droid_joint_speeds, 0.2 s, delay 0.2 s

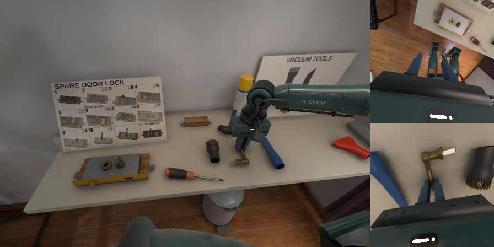R joints 96 65 -107 112 -91 77 -124, 413 -298 16, 0 3 -100, 16 99 3, 11. L joints 134 55 -93 115 128 -108 66, 322 222 311, 1 0 -100, 1 -100 0, 48. Torso joints 251. Base. Head -14 41. Camera 111 -21 441, 73 -19 -66, -25 -97 0

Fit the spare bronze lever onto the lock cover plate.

[0.18, 0.05, 0.14, 0.06, 0.17, 0.27, 0.03, 1.00, -0.22, -0.03, 0.01, 0.03, -0.06, 0.41, 0.02, 0.60, 0.000, 0.000, 0.000, 0.00, 0.00, 0.00]
